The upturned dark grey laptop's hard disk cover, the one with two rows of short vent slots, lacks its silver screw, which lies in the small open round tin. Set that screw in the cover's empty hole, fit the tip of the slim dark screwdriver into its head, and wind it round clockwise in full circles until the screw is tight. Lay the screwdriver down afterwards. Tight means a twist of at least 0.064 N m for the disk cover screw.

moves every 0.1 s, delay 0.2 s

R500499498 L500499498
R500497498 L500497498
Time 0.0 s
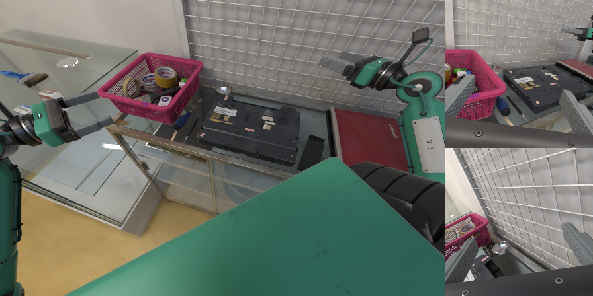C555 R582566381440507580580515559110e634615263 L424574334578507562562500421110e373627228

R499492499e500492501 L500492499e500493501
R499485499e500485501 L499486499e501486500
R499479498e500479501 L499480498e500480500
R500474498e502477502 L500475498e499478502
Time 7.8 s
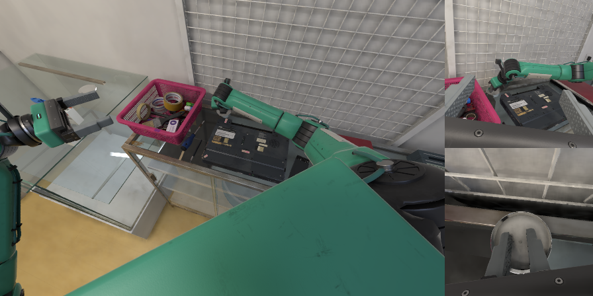C555 R500659425501586552600500498020e575614342 L424574334578507562562500421110e373627227

R501500499
R501500499
R500501499
hold
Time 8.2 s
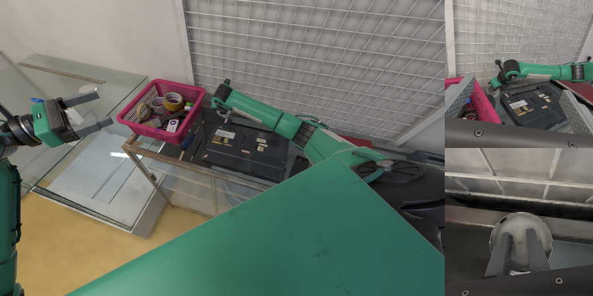C555 R500660425501586552600500498020e576614342 L424574334578507562562500421110e373627227

R500500499
R501501499
R501502499
R500499499
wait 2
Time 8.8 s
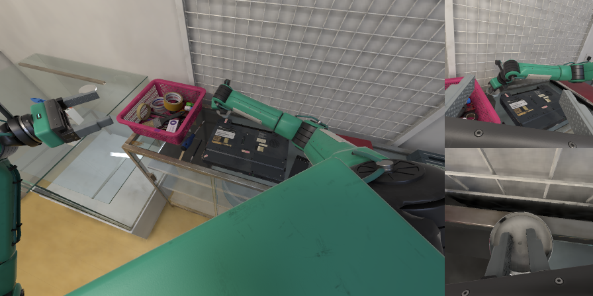C555 R500661425501585552600500498020e575614342 L424574334578507562562500421110e373627227

R501499499
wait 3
R501498498
R502497498500500500492
hold
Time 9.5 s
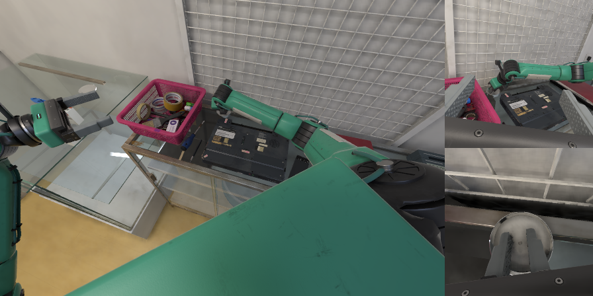C555 R500660425501586552600500498020e576614342 L424574334578507562562500421110e373627227

hold
hold
R500498499500500500488
hold
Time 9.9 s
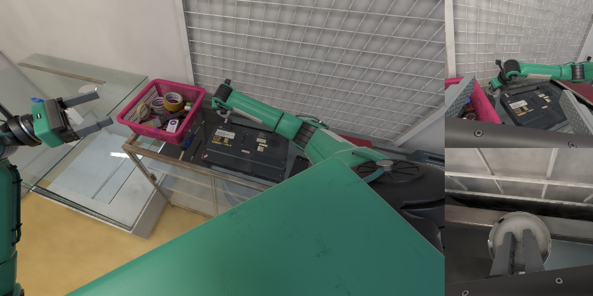C555 R500660424501586552600500498012e576614342 L424574334578507562562500421110e373627227

hold
hold
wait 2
R500493498500500500509
R500485498
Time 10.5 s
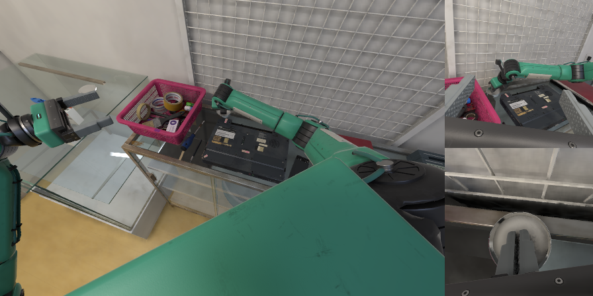C555 R500660424501586552600500498003e576614342 L424574334578507562562500421110e373627227

R500473495
R500464491
R500463482500499500500
R499470472500497500500
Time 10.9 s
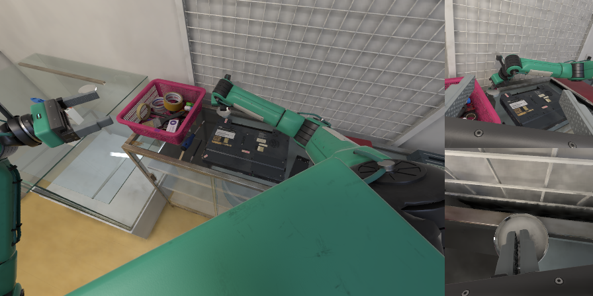C555 R500650423501586552600500498004e578611343 L424574334578507562562500421110e373627227

R498482461500495500500
R497494453500493500500
R497500450500493500500
R497501449500493500500
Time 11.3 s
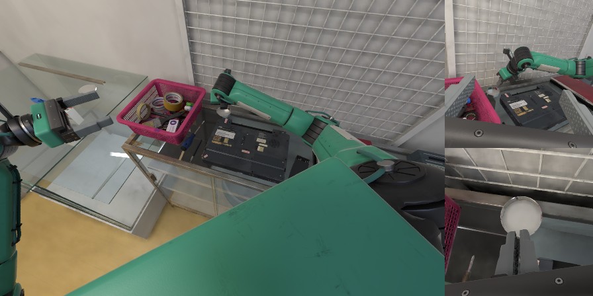C555 R499641408497585552600500505004e585611341 L424574334578507562562500421110e373627227

R497502449499493500500
R496503449499493499500
R496502449500493500500
R496501449500492500500
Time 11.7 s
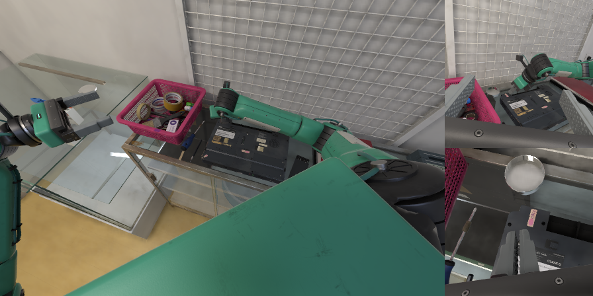C555 R498642389493585551599500514004e590612337 L424574334578507562562500421110e373627227

R497501449500493500500
R497501453499493500500
R498500471
R499500489
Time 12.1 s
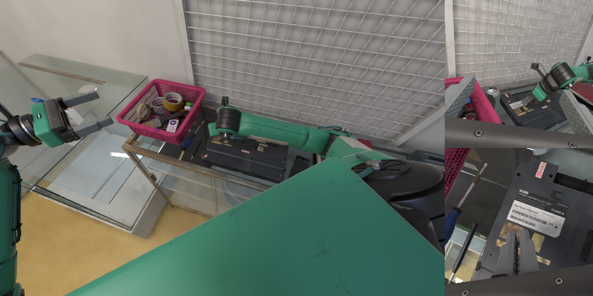C555 R496643365486585550597500526004e594616332 L424574334578507562562500421110e373627227

hold
R500500500
hold
hold
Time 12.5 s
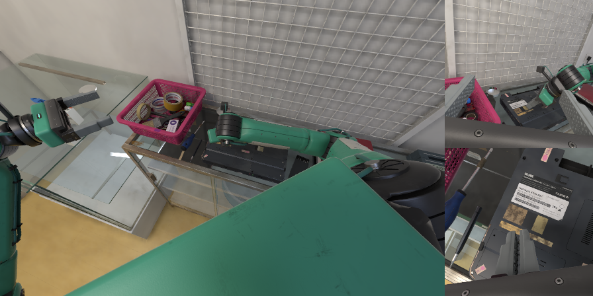C555 R496643362486586549596500527004e594616332 L424574334578507562562500421110e373627227

R491505495
R480511491
R475514489e475511504
R477512489501500500500e479501510
R486507493e487497509
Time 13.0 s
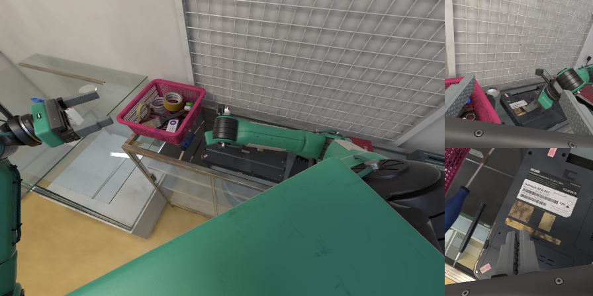C555 R490646360486586549596500527004e587620332 L424574334578507562562500421110e373627227

hold
hold
hold
R500500505
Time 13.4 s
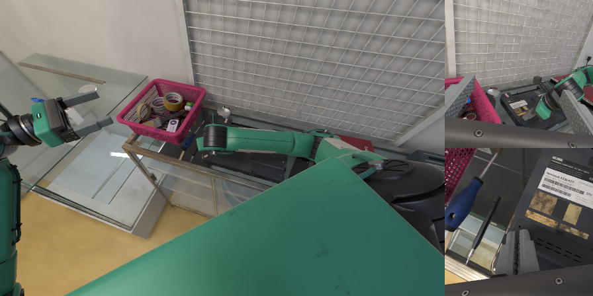C555 R485649358486585550596500527004e585619335 L424574334578507562562500421110e374627227

R498501510
R498501511
R498500509
R499500507
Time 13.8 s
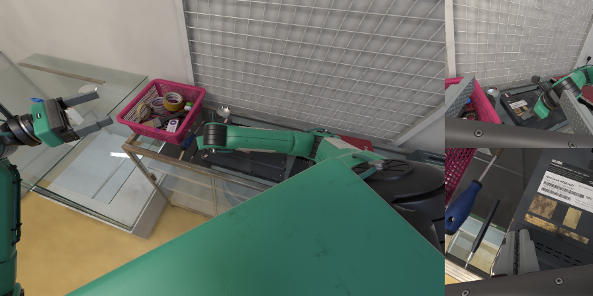C555 R485649361486585550596500527004e584619335 L424574334578507562562500421110e373627227

R500501504
R500501501
R501502499
hold
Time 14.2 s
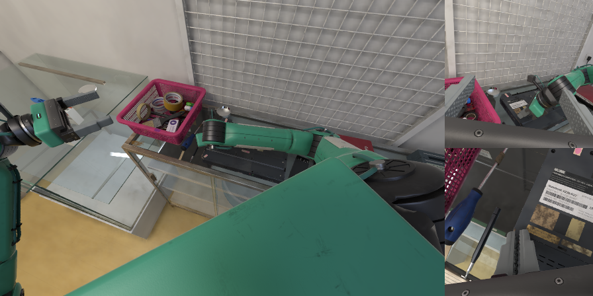C555 R484650364486585550596500527004e584618335 L424574334578507562562500421110e373627227

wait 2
R500499499
hold
R500500499
hold
R500500499
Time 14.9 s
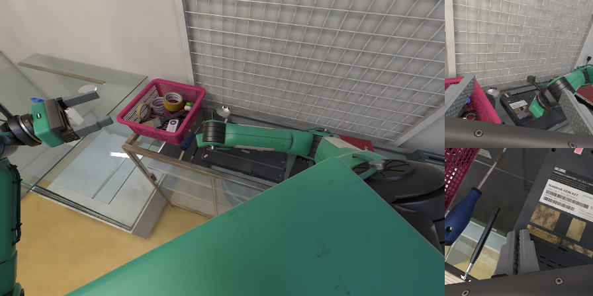C555 R484651364486585550596500527004e584619335 L424574334578507562562500421110e373627227

hold
R500500499
R501500499
R501500499
hold
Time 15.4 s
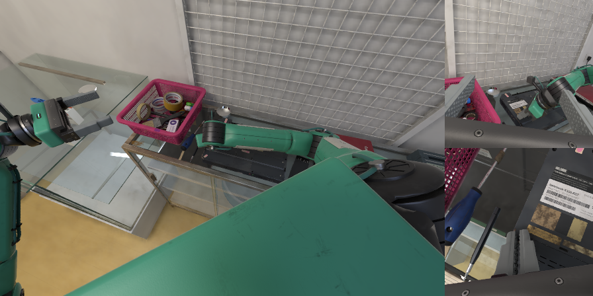C555 R484651364486585550596500527004e584619335 L424574334578507562562500421110e373627227

hold
R500500499
hold
R501500499
R501500499
hold
R500500499
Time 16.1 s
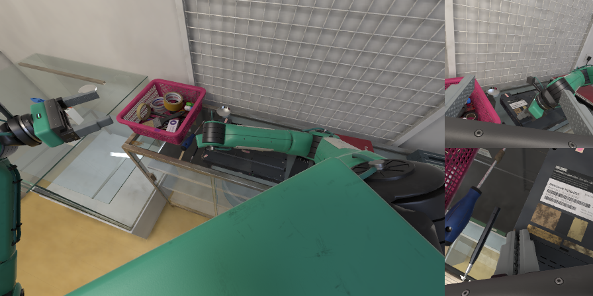C555 R484652364486585550596500527004e584619335 L424574334578507562562500421110e373627227

hold
hold
R501500499
hold
hold
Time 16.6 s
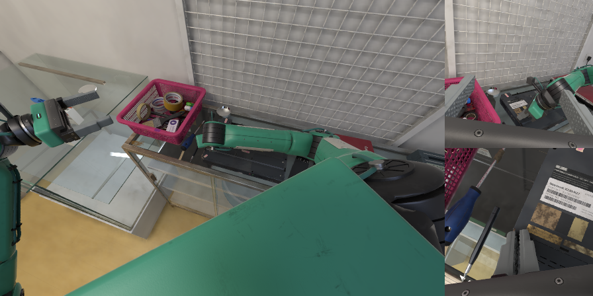C555 R484652364486585550596500527004e584619335 L424574334578507562562500421110e373627227

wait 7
R501500499
hold
hold
R501500499500500499516
hold
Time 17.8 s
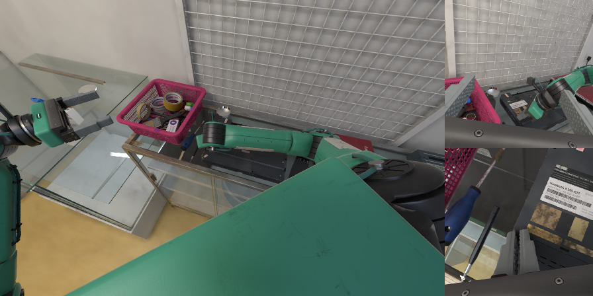C555 R484652364486585550596500527004e584619335 L424574334578507562562500421110e373627227

hold
hold
hold
hold
